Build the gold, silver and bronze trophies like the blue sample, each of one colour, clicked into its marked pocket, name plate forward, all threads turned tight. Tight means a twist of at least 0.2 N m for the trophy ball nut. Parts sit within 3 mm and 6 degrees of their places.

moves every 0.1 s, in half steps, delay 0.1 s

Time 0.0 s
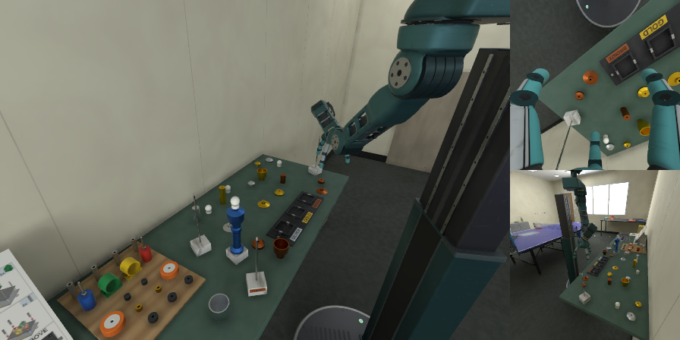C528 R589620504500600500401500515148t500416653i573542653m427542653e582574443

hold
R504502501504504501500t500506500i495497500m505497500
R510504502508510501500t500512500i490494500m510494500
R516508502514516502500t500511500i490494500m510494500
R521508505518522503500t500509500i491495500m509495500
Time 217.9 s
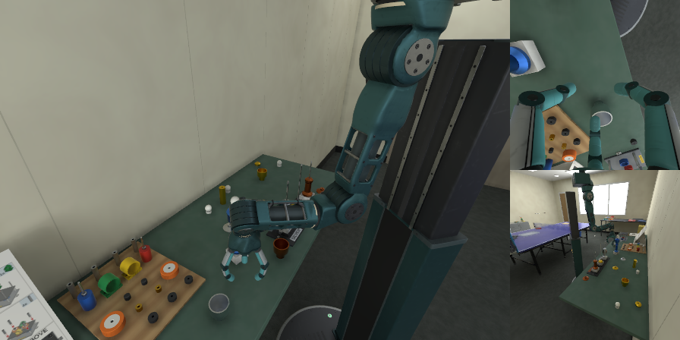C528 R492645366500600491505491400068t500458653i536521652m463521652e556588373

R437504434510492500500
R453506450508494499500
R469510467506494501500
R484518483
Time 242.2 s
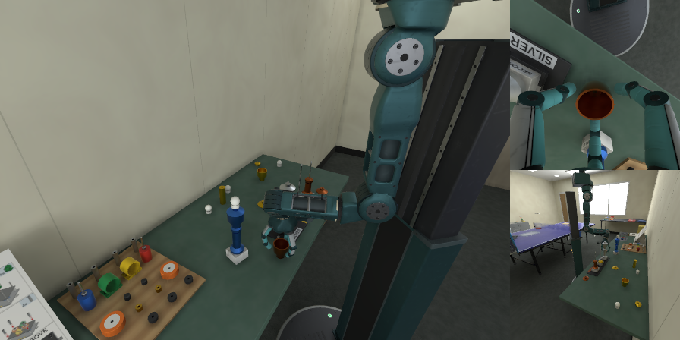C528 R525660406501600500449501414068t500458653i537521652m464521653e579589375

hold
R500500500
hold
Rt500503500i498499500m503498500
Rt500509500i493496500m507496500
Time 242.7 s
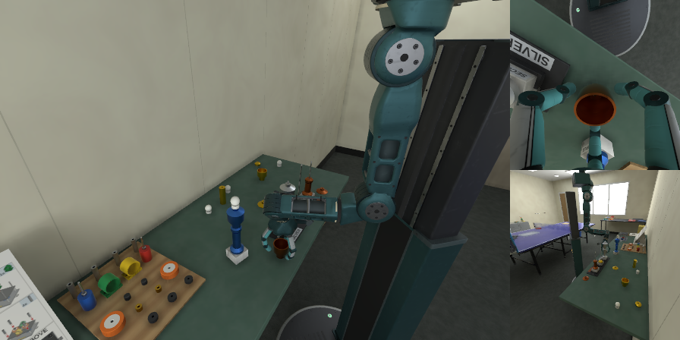C528 R525662406501600500449501414068t500458653i537521652m464521653e578589375

Rt500502500i499499500m502499500
Rt500505499i493496499m507496499
Rt500503500i498499500m502499500
Rt500505500i496498500m504497500
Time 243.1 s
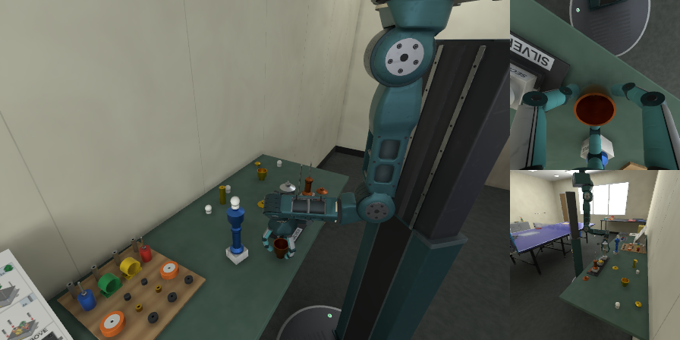C528 R525662406501600500449501414054t500465652i531518652m470517652e578589375

Rt500501500i499500500m501499500
Rt500505499i492496498m508495498
Rt500510497i486492495m514492495
Rt500513495i483490493m517490493
Ri484491494
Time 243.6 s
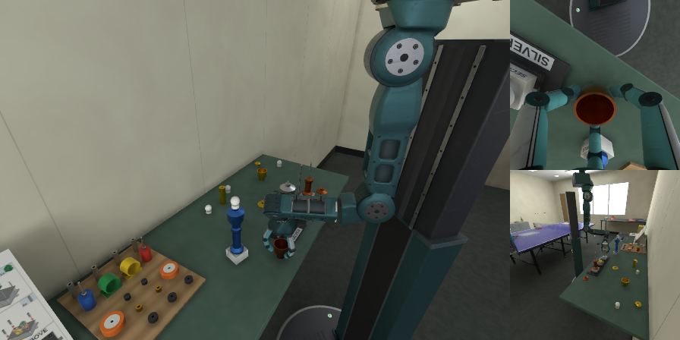C528 R525662406501600500449501414051t500466653i529517652m471517652e578589375

Rt500512496
R500498500
R498486502500504502500
R496474501499508504500
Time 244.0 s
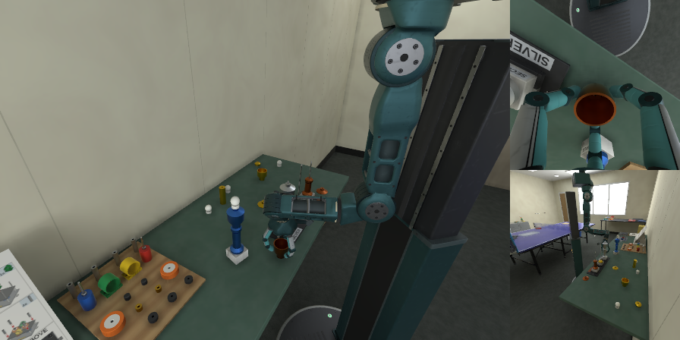C528 R525662406501600500449501414050t500467652i529517652m472516652e578589375

R489466504501514506500
R483462507502522510500
R474454512502530514500
R467448515502534514500
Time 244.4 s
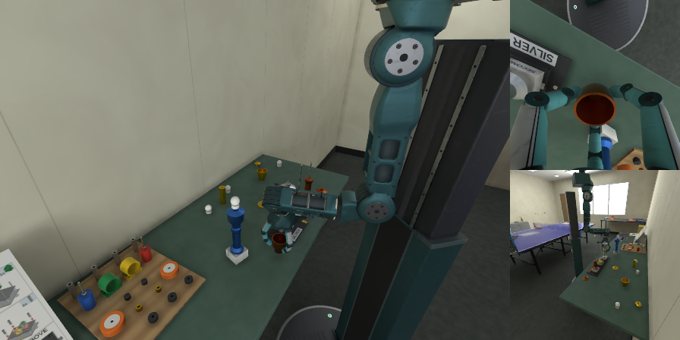C528 R523655407496600501440498420050t500467652i529517652m472516652e578589375

R454442525504532515500
R440440533504528515500
R430440546504518513500
R430444558502508510500
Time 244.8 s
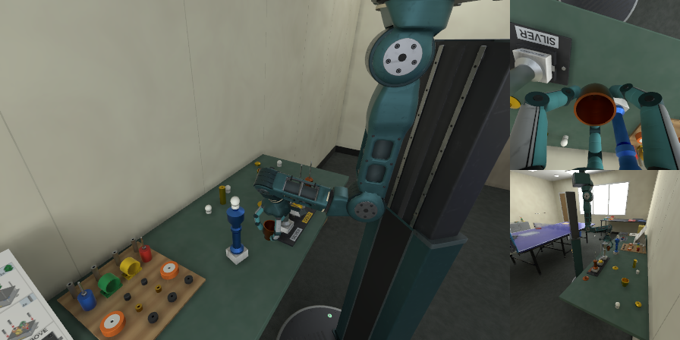C528 R514643412485599506424492435050t500467652i529517652m472516652e571589377

R438444571503498505500
R455444582
R482446588501496496500
R510448593499498494500
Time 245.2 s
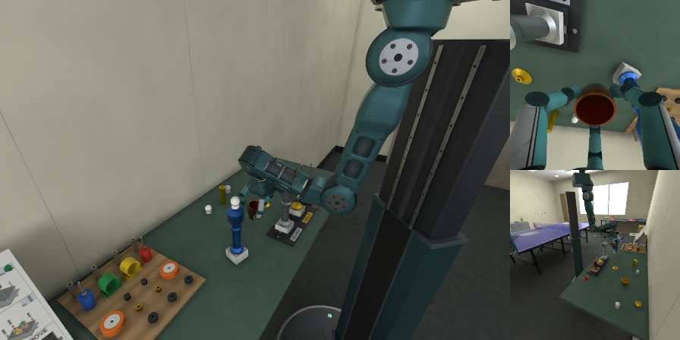C528 R501631426481598508423490436050t500467652i529517652m472516652e557588383

R532450594499500494500
R542452592499502494500
R551454587499504494500
R556456586497504493500
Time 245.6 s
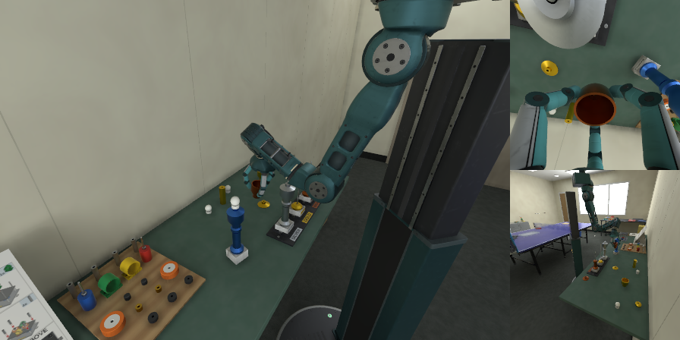C528 R506621445485599506423492436050t500467652i529517652m472516652e550585393

R562456582497504493500
R567458579499504494500
R571462576499504494500
R576464572499502494500
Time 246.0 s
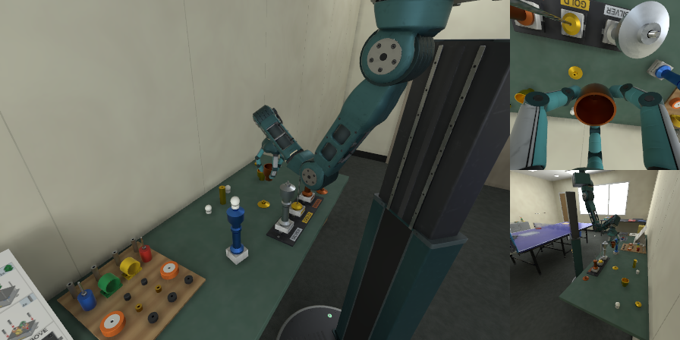C528 R519612463490599504421494439050t500467652i529517652m472516652e548582404

R578464569499502494500
R581464567499502494500
R583468563499502494500
R588472558499502494500
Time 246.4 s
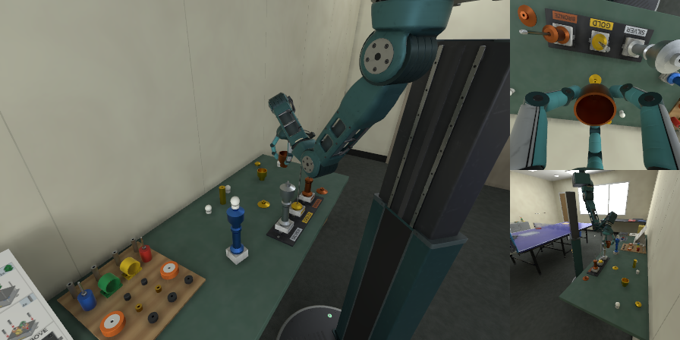C528 R535604478494600502420496440050t500467652i529517652m472516652e551578414

R593478553499500494500
R592484545499500494500
R578494534499500494500
R561504524499500496500
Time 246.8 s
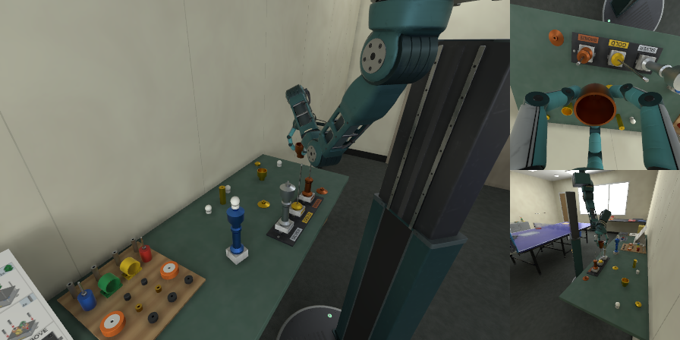C528 R554600489498600501420499440050t500467652i529517652m472516652e557575423

R535514511
R514518504500500498500
R502514500
R500508500
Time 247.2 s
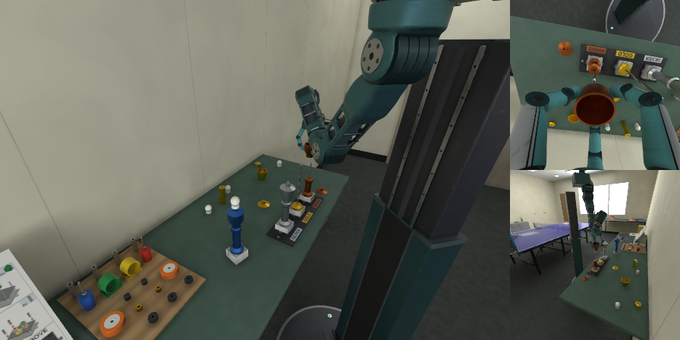C528 R563602492499600500420499440050t500467652i529517652m472516652e561574424

hold
hold
hold
R509508497
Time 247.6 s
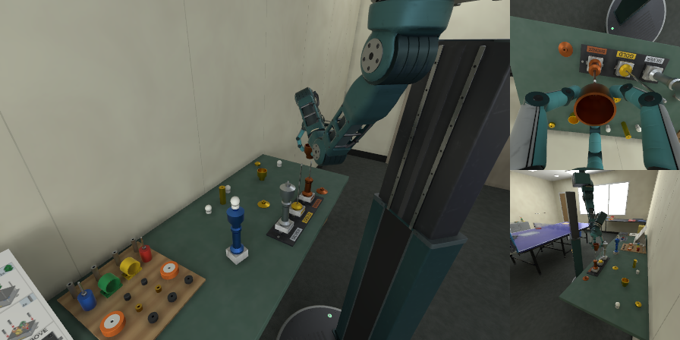C528 R563603492500600500420500440050t500467652i529517652m472516652e561575424

R517518495
R515522494
R507522497
R500524498
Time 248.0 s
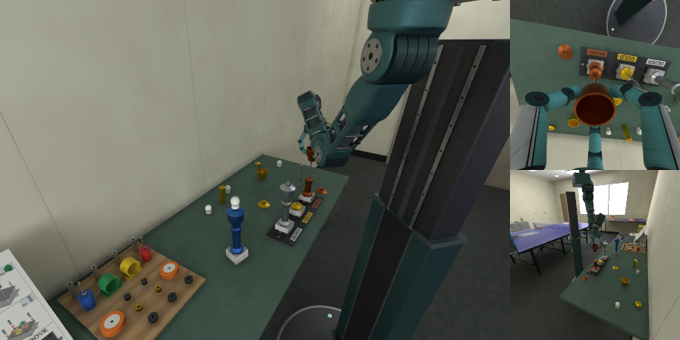C528 R566606492500600500420500440050t500467652i529517652m472516652e562576422

R500530500
R498544500
R500558500
R500568500
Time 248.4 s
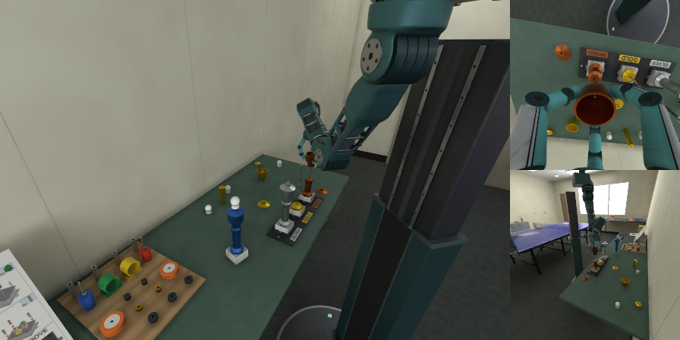C528 R566614492500600500420500440050t500467652i529517652m472516652e563577420

R500570500
R500558498
R500540500
R500518500
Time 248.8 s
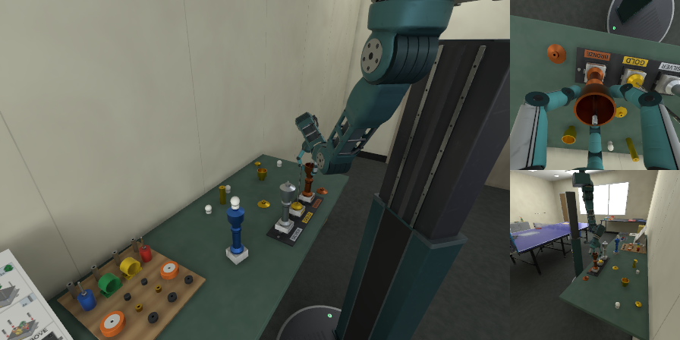C528 R566627492500600500420500440050t500467652i529517652m472516652e563579417

R500506500
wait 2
Rt500509497i488493496m512494495
Rt500503499i496498499m504498499
Rt500499500i501500500m499500500
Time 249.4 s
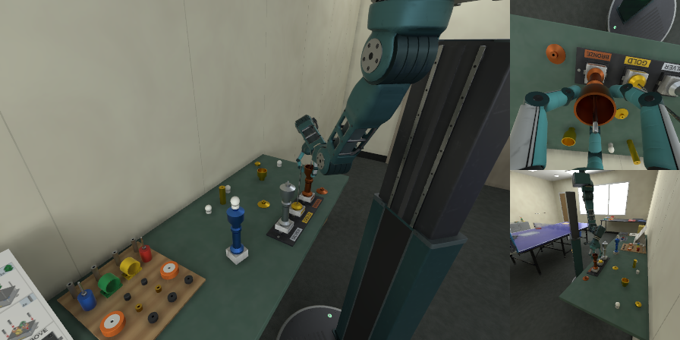C528 R566629492500600500420500440050t500467652i529517652m472516652e563579417

Rt500499500i501501500
Rt500498500i501501500m499501500
Rt500498500i502501500m498501500
Rt500495500i504502500m495503500
hold
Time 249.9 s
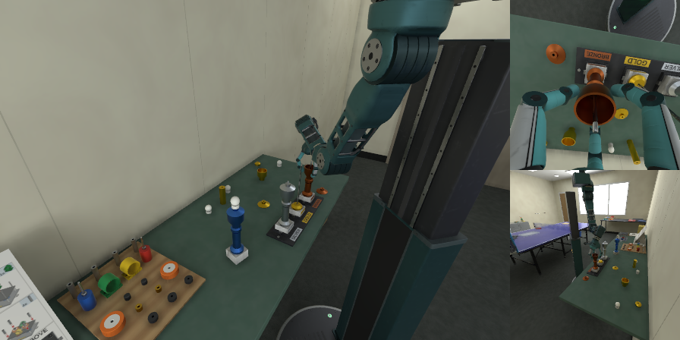C528 R566629492500600500420500440056t500463652i532518652m469518652e563579417

hold
hold
R500496500i501501500
R500478500
R500456500
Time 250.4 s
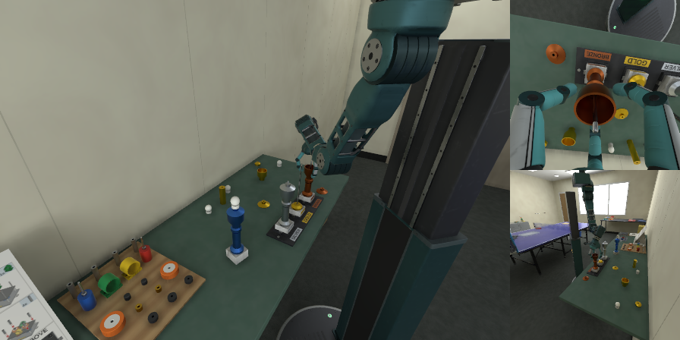C528 R566629492500600500420500440064t500460652i535520652m465520652e563579417

R500434500
R500424500
R498432500
R494450499500498500500
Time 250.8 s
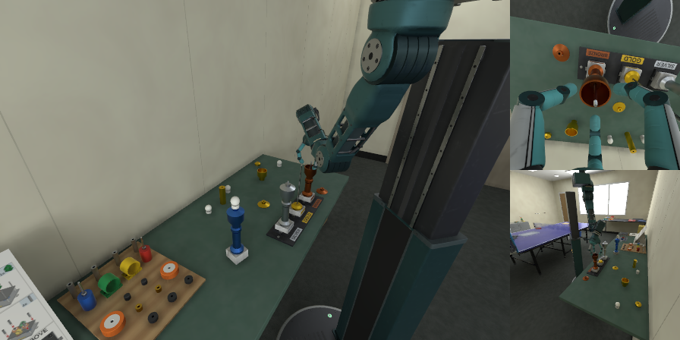C528 R566617492500600500420500440065t500460652i535520652m465520652e563578419

R476466500504494501500
R455474501508492501500
R427486499512488502500
R405494497514486504500
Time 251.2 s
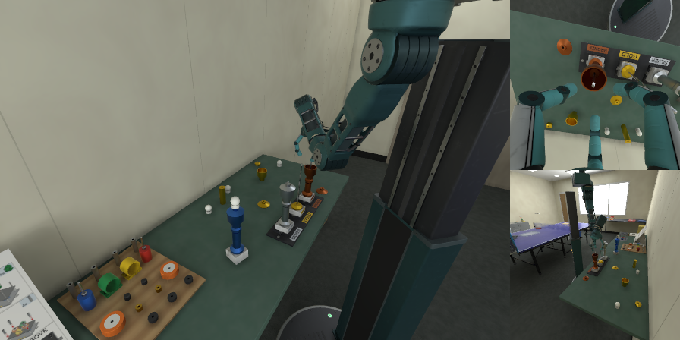C528 R561608492499600503422502438065t500460652i535520652m465520652e561577420

R394502494514484504500
R392506493513484506500
R392508491513484506500
R392508491513486506500
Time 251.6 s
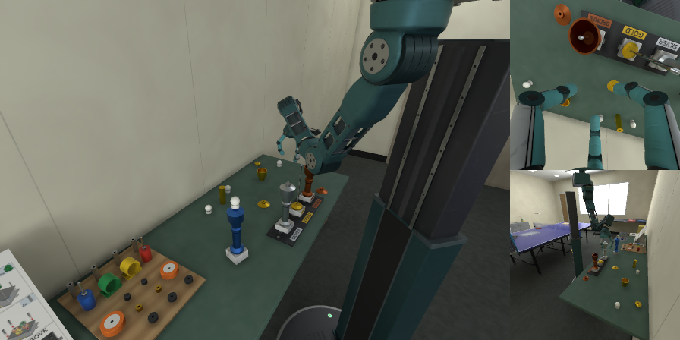C528 R540608491496599513429506430065t500460652i535520652m465520652e554578416

R392508489513486506500
R392508489513484506500
R392508489513484506500
R392508489513484506500
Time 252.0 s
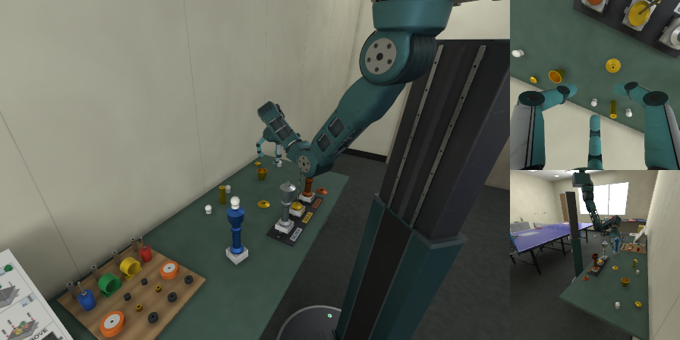C528 R517610490490597522437511423065t500460652i535520652m465520652e546578412

R392508489513484508500
R395508488513484508500
R395508488515484508500
R393506487515484508500
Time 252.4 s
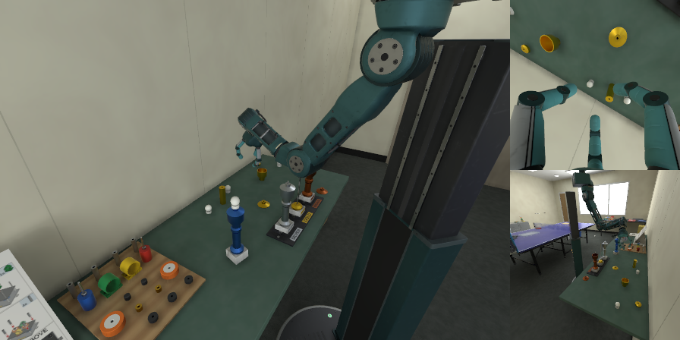C528 R494611488483594529445516418065t500460652i535520652m465520652e538576410

R399506486513484506500
R407504488513486506500
R427504491509488505500
R449502492507492505500
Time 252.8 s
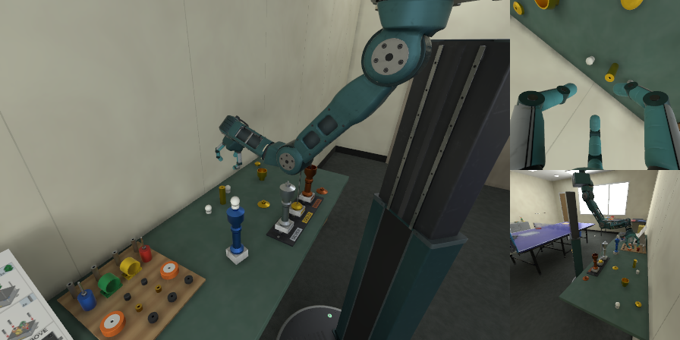C528 R473612485476590536454522414065t500460652i535520652m465520652e530572409

R476500496
R494500497502498502500
R502500500
hold
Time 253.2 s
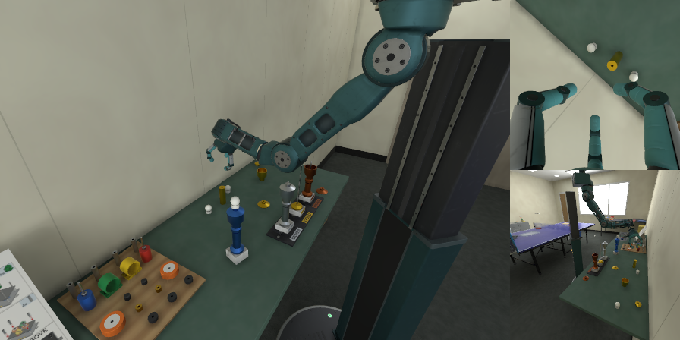C528 R465613484472588538457524413065t500460652i535520652m465520652e527571408

R500502500
R500508500e500508502
R500522500e500522502
R500538500e500536502
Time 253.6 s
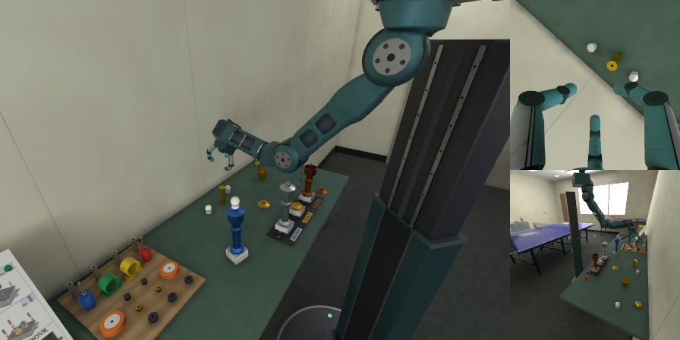C528 R465613484472588538457524413065t500460652i535520652m465520652e527572408

R500550500e500542500
R500552500e500542500
R500546500e500542500
R500540500e500542500
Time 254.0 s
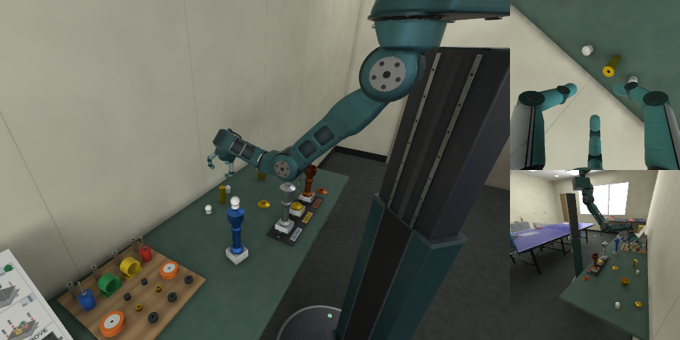C528 R465623484472588538457524413065t500460652i535520652m465520652e527580408

R500540500e500542500
R500540500e500542500
R500542500e500542500
R500540500e500542500
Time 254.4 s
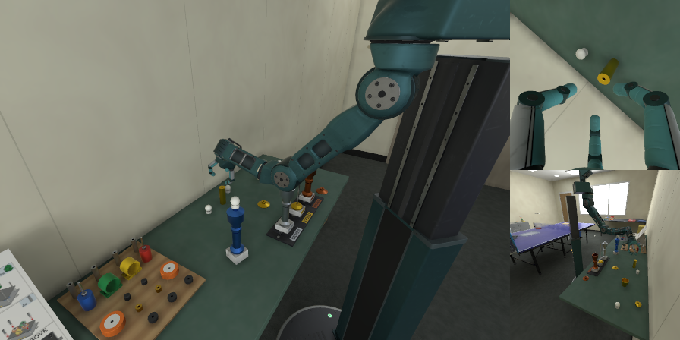C528 R465632484472588538457524413065t500460652i535520652m465520652e527588408

R500534498e500542500
R500518498e500532500
hold
hold
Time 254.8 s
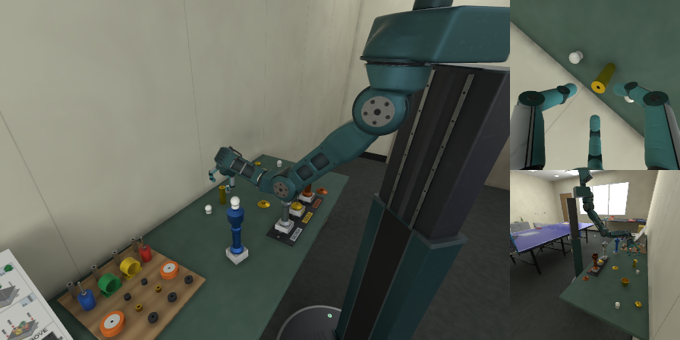C528 R466639484472588538457524413065t500460652i535520652m465520652e527597408

hold
hold
R500504500
R500512500
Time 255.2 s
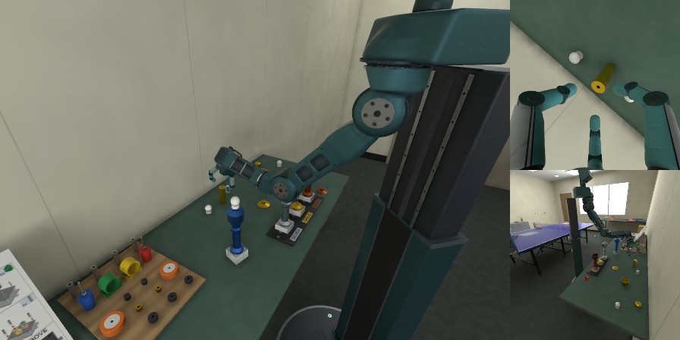C528 R465638484472588538457524413065t500460652i535520652m465520652e527597408

R500522500498500500500
R500524500
R500520502
R500514502
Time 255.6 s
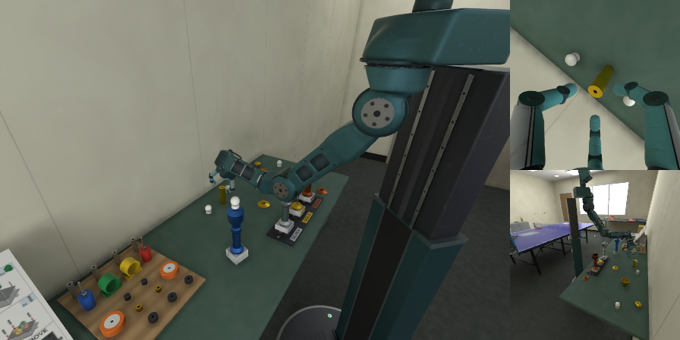C528 R465643484472588537457523413065t500460652i535520652m465520652e527597408

hold
hold
R500500500
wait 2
R500514500t500502500i498499500m502499500
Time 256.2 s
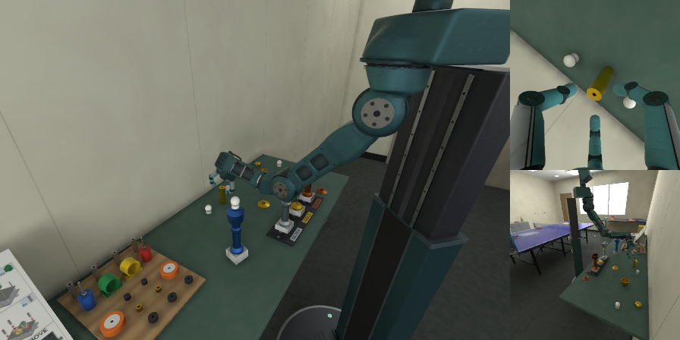C528 R465644485472588537457523413065t500460652i535520652m465520652e527596409

R500526500t500504500i496498500m504498500
R500536500500500498500
R500536500t500504500i496498500m504498500
R500532500t500500501i499500500m501500500
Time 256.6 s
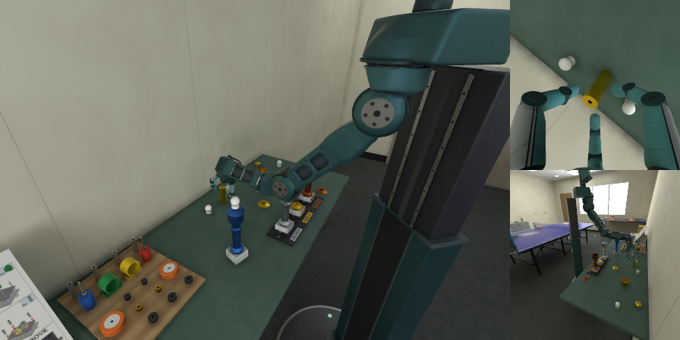C528 R465650485473589537457523413057t500463652i532519652m468518652e527596409

R500522500t500505499i494496498m507496498
R500512500t500501500i499499500m501499500
Rt500504499i495497499m505497499
Rt500510497i488493496m512493496
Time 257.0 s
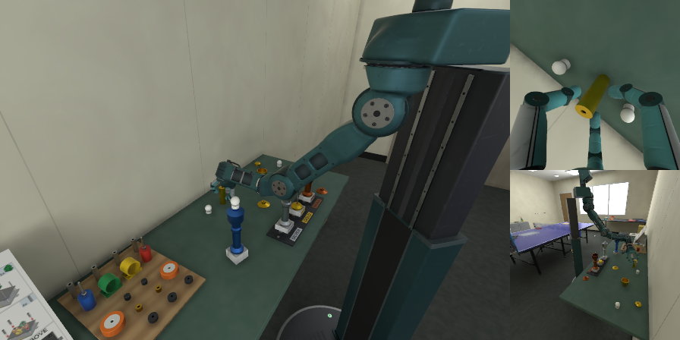C528 R465654485473589537457523413049t500466652i529517651m472516652e526595409

Rt500502500i498499500m502499500
Ri502501502m498501502
Rt500495502i501500503
Ri494496501
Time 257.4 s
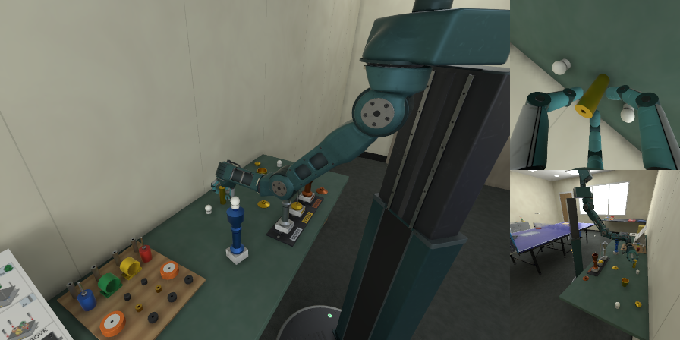C528 R465654485473589537457523413042t500469652i525515652m475514652e526595409

Rt500505499i494496498m507496498
Rt500501500i499500500m502499500
Rt500506501i498499501m504498501
Rt500509501m502499501
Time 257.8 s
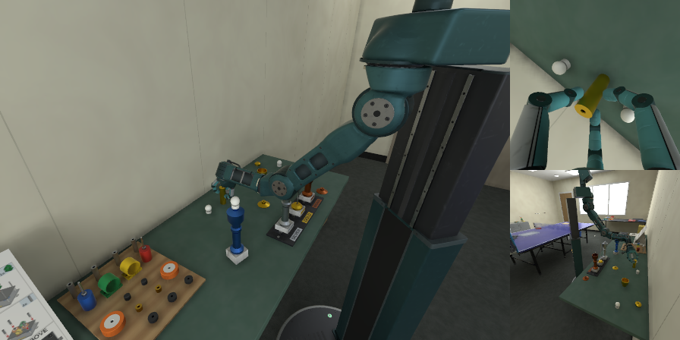C528 R465654485473589537457523413036t500471652i521512651m477513652e526595409

Rt500504500m504498500
Rt500502499i497499499m504498499
Rt500507496i490494495m513493494
Rt500512495i485491492m517490492
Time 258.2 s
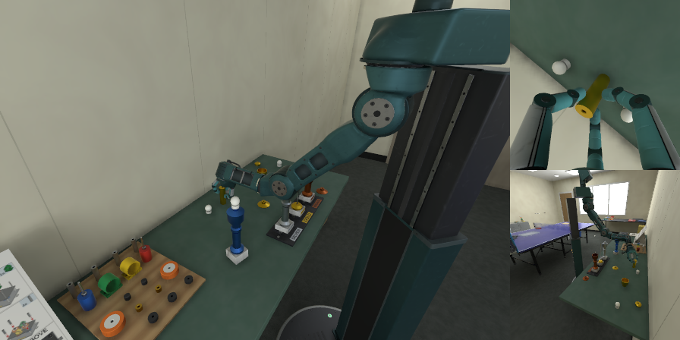C528 R465654485473589537457523413030t500474653i518510652m479512653e526596409

Rt500508497i493496496m510494495
Ri499500500m509495496
Rt500509497i499499500m511494495
R500496500t500511496i496498498m513492494
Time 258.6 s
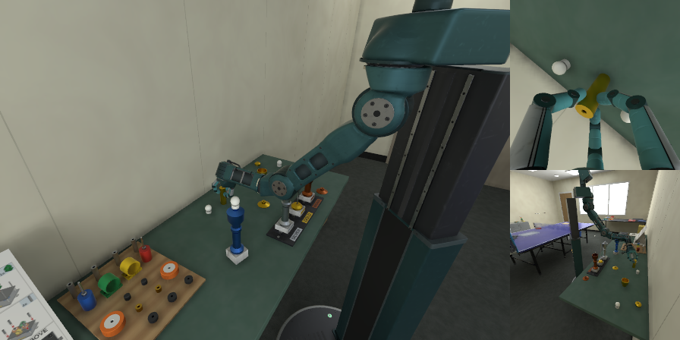C528 R465654485473589537457523413023t500475652i511506649m480511652e526596409

R500482500t500512495i495497497m514491493
R500462500502500500500i495497497
R498438500
R498418500m514491493
